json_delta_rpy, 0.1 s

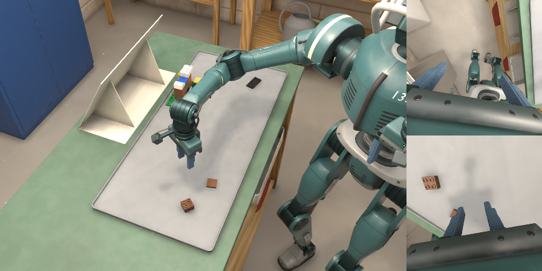R 500 -307 92, 1 0 -100, 3 -100 0, 41. L 296 192 404, 0 0 -100, 0 -100 0, 110. Base. Camera 907 391 1089, -38 -56 -74, -83 56 0

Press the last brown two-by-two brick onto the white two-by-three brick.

{"right": {"position": {"x": 11.8, "y": 19.3, "z": -4.2}, "rotation": {"roll": 0.1, "pitch": 0.0, "yaw": -1.9}}}
